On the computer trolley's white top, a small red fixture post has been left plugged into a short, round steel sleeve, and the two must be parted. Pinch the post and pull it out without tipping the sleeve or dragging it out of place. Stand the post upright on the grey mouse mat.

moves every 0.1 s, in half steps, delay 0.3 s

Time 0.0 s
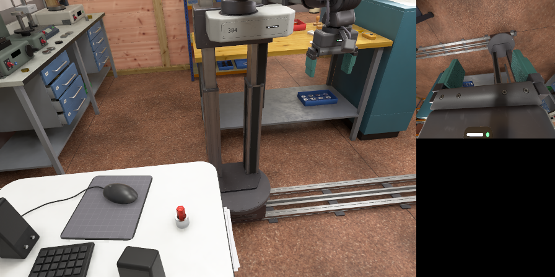C535 R578574434500600500400500490094e568526456

hold
R492500496
R477500489497500500500
R455500478492500499500
R435500468487500499500
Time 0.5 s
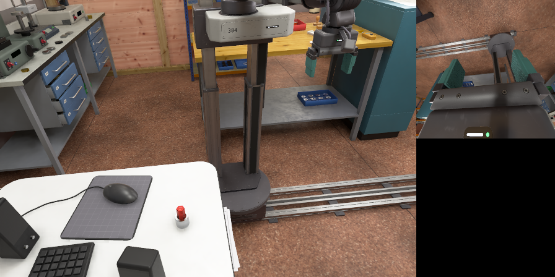C535 R578574434500600500400500490094e568526456

R417498459484500499500
R404498451484500499500
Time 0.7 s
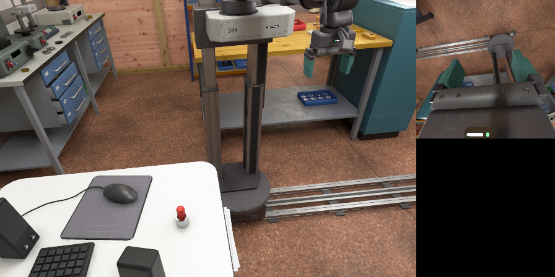C535 R576574433500600499400500490094e567526456

R397498448484500499500
R394496448483500500500
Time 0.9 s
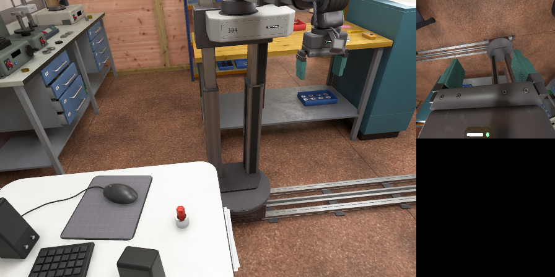C535 R570574430501600495400500490094e562526455

R394494448480500500500
R394494448480500500500
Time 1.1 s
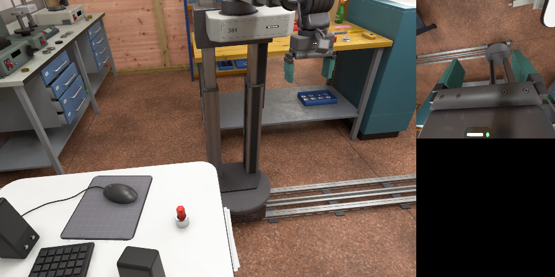C535 R559574424502599489400501490094e554526454

R394494448482500498500
R394492448483500500500
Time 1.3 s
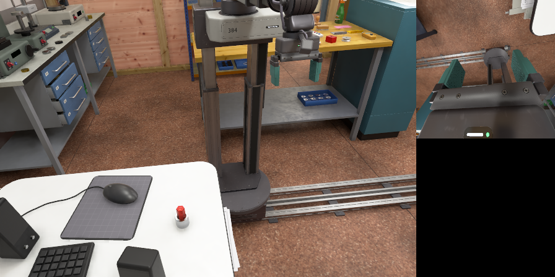C535 R549574419502599484400500490094e546526452

R394492448483500500500
R395490449482500498500
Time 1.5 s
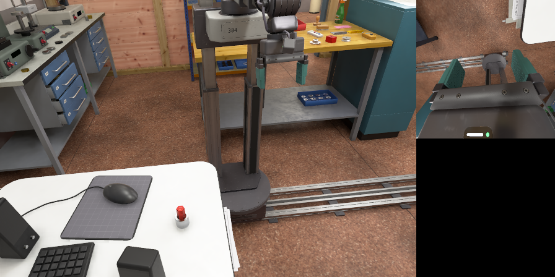C535 R538573414503597477401501490094e537526450

R395490449482500498500
R392488449480502500500
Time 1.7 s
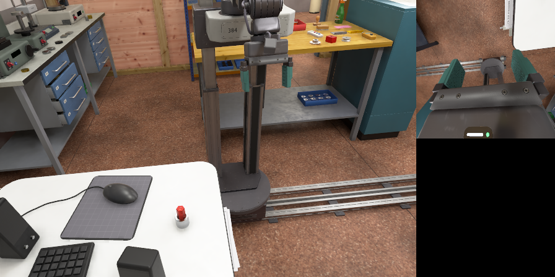C535 R528572409503596472401500490094e529526448

R394488448481500501500
R395486449480500500500
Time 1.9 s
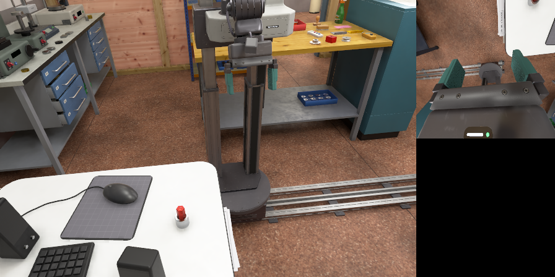C535 R521572405504595468401501489094e520526446

R395486449482500498500
R394486451482500498500
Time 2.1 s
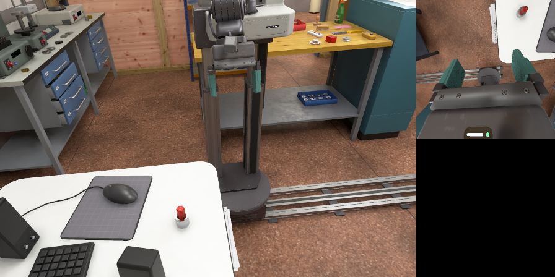C535 R508570399505592461401501490094e511526444

R399486452483500500500
R407486456484502499500
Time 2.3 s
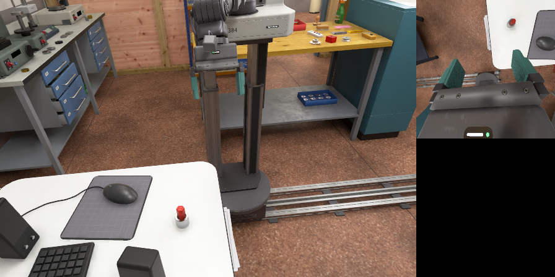C535 R498569394505589455401500489094e503526441

R424488466487502499500
R444490476490500500500
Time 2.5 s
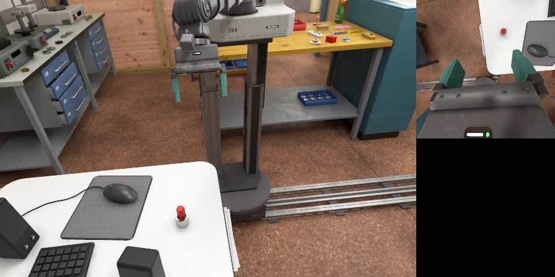C535 R487568390506586450401500489094e494526438

R468494486
hold
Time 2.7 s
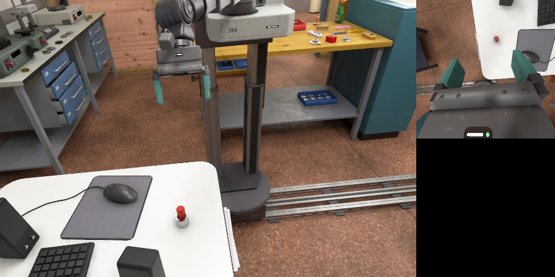C535 R479566385506584446401501490094e486526436

hold
hold
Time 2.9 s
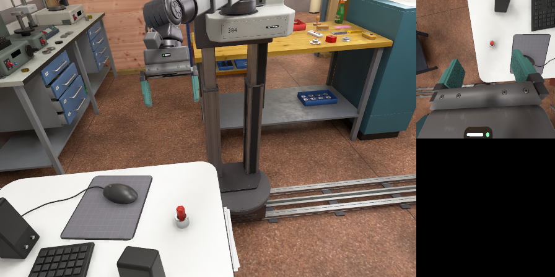C535 R474566384506582444401500489094e481526434

hold
R500504500
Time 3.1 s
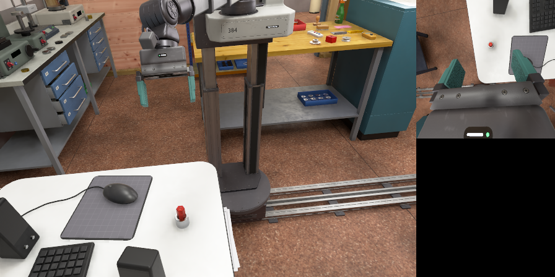C535 R473566383506582443401500489094e479526434

R500512500e501514502
R500524500e501524502
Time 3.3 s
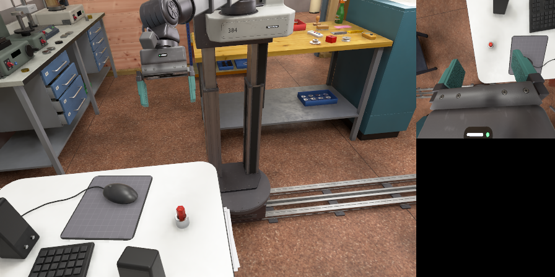C535 R473566383506582443401500489094e479526434

R500534500e501536502
R500544500e500542500
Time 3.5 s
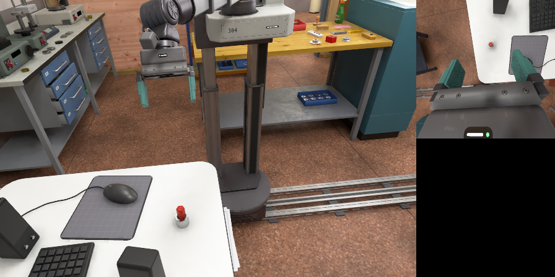C535 R473566383506582443401500489094e479526434

R500552500e502548499
R500560500e502550496
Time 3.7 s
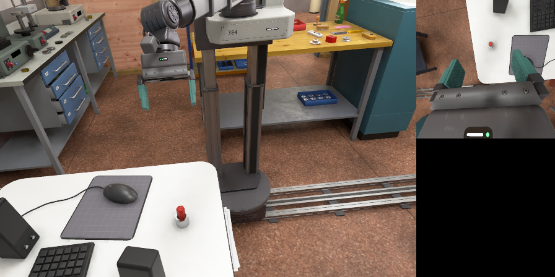C535 R473568383506582443401500489094e479528434

R500562500e501550494
R500560500497500500500e500550497
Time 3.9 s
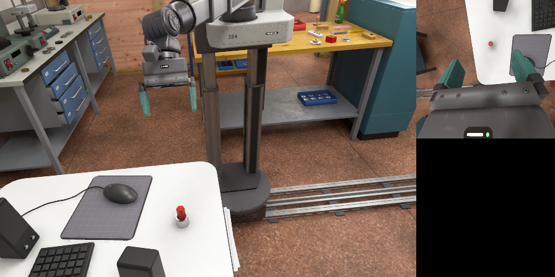C535 R473573383506582443401500489094e479532434

R500560500e502550499
R500558500e502548499
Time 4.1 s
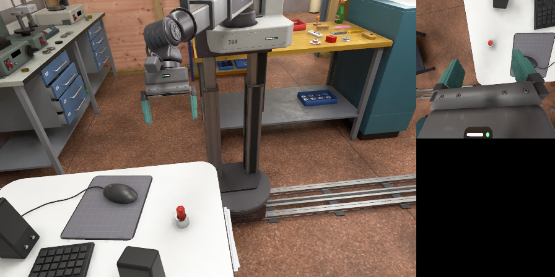C535 R473578383506583444401500489094e479537434

R500558500e502548499
R500560500e502550499
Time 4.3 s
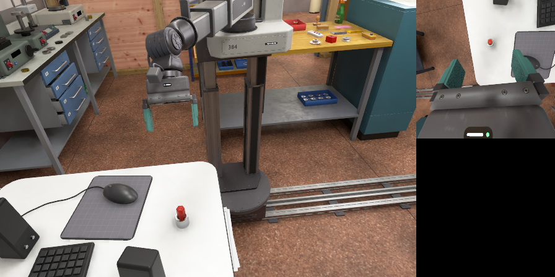C535 R473583383506583444401500490094e479542433

R500560500e500550497
R500560500e502550499
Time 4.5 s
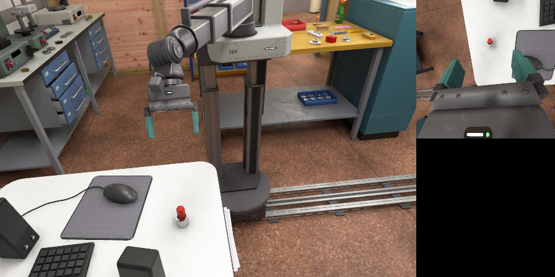C535 R473588383506583444401500490094e479547433

R500560500e502550499
R500560500e502550499
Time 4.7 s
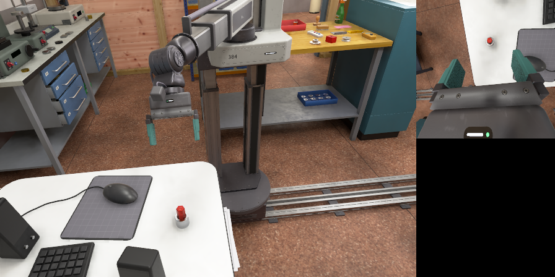C535 R473593383506583444401500490094e479552433

R500560500e500550500
R500558500e500548500
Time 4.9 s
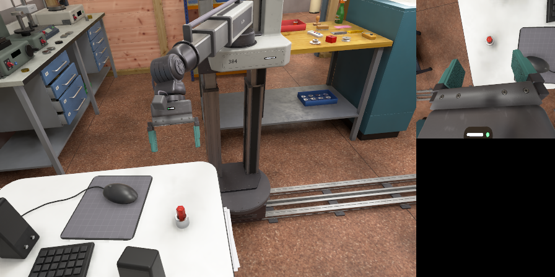C535 R473598383506583444401500490094e479557433

R500558500e500550500
R500560500e500550500
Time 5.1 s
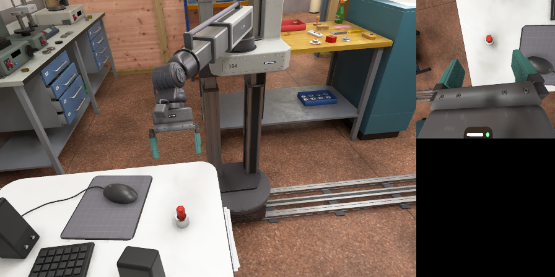C535 R473603383506583444401500490094e479562433

R500560500e502550499
R500560500e502550499
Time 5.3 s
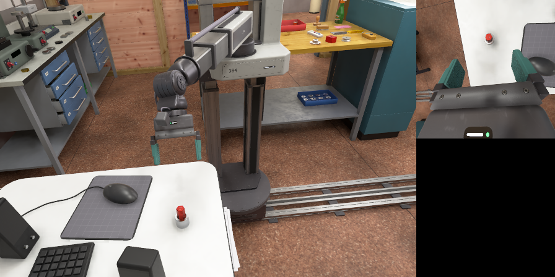C535 R473607383506583444401500489094e479567433

R500556500e500550500
R500558500e500550500
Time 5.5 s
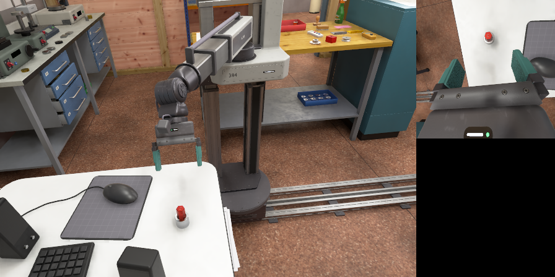C535 R473613383506583444401500489094e479572433

R500558500e500550500
R500558500e500550500
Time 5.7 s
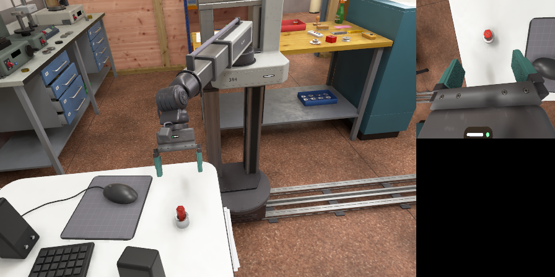C535 R473618383506583444401500490094e479577433

R500552500e501550502
R500542500e501546504
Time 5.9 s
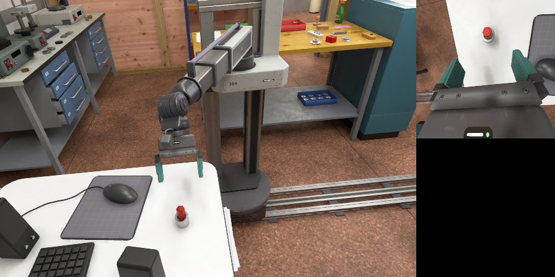C535 R473622383506583444401500489094e479582433

R500530500e501534504
R500518500e501518502
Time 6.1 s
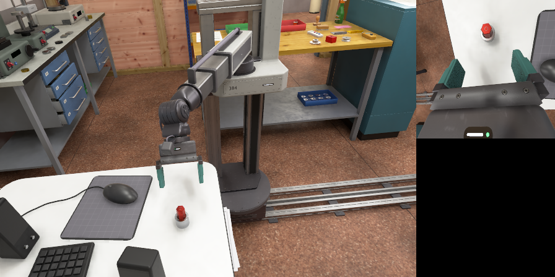C535 R473628383506583444401500489094e479587433

hold
hold
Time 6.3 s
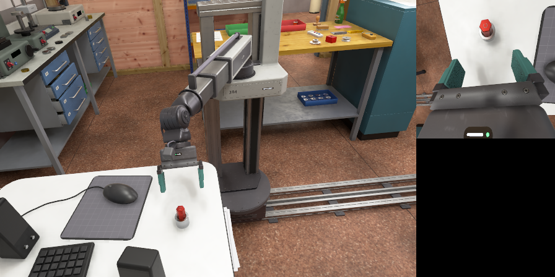C535 R473632383506582443401500489094e479591434

hold
R499500491500500500489
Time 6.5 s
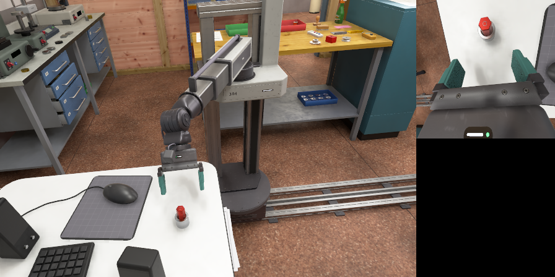C535 R473634383506582443401500489094e479594434

R497500478500500500475
R497502458
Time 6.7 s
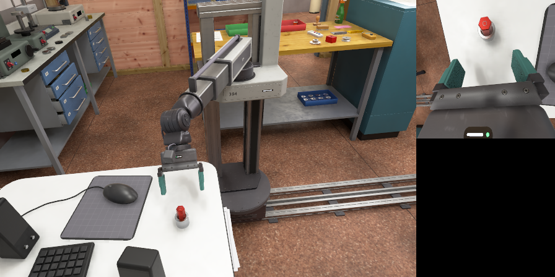C535 R473634383506582443401500489094e479594434

R498502445503500500464
R499502440
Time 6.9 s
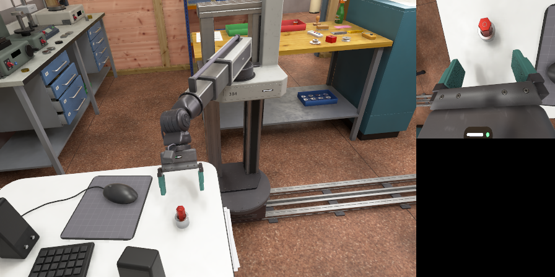C535 R473634383506582443401500489094e479594434

R499502440503500500460
R501502450500500500460
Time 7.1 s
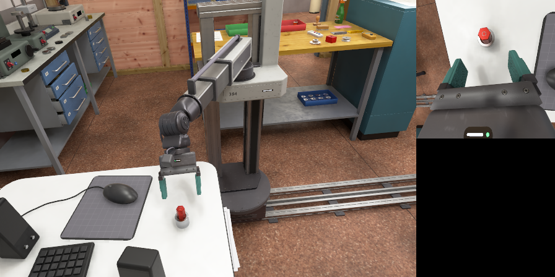C535 R472634378506582443401500489077e478594430

R503502466500500500460
R503500483500500500460
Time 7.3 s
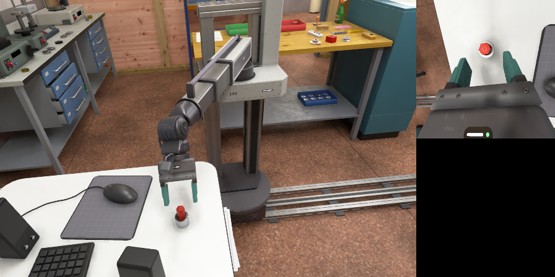C535 R472634372506583444401500489059e478594424

R501498494500500500463
hold
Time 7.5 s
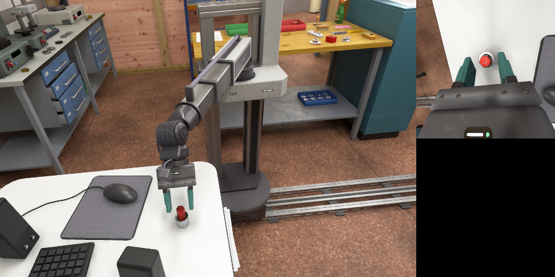C535 R472634367506583444401500489041e478594418

hold
hold
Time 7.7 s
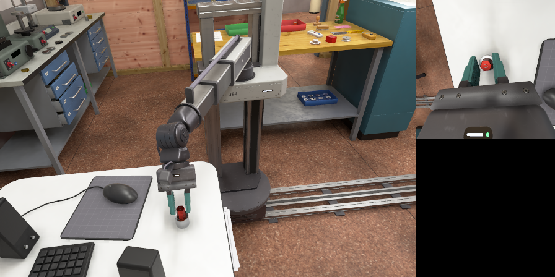C535 R473634366506583444401500489023e478594416

hold
hold
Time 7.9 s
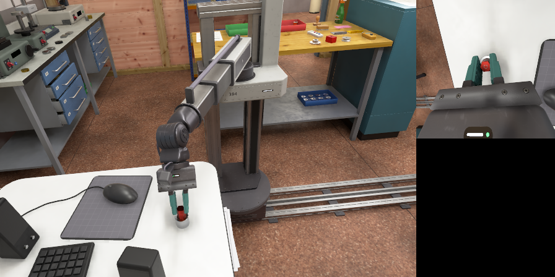C535 R473634366506583444401500489018e478594416

hold
hold
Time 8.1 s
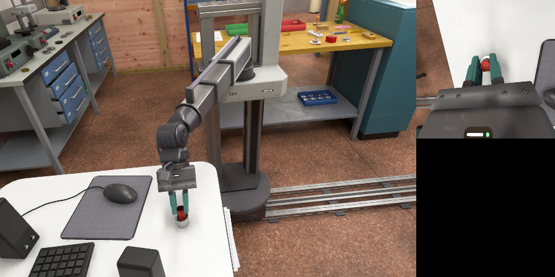C535 R473634366506583444401500489018e478594416

R500494500
R500482500e500482500
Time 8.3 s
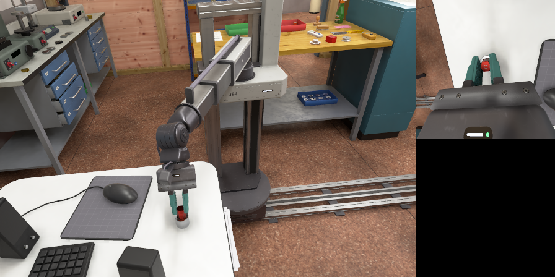C535 R473634366506583444401500489018e478594416

R500464500e501466502
R500450500e501454502
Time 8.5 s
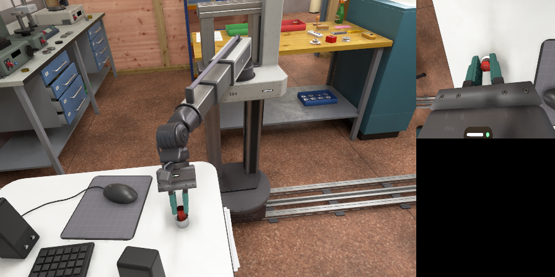C535 R473634366506583444401500489018e478594416

R500444500e500448503
R500450500e500450500
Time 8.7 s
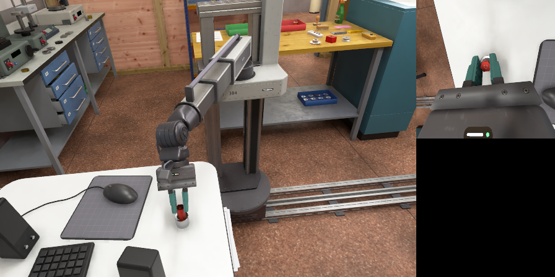C535 R473632366506583444401500489018e478593416

R500464500e500464500
hold
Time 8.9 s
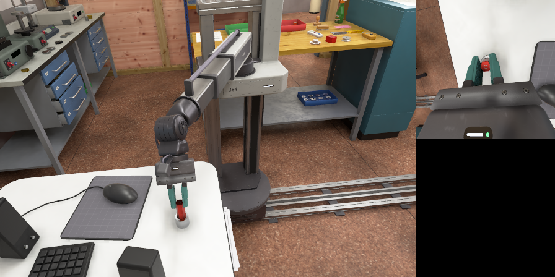C535 R473627366506583444401500489018e478588416

hold
hold
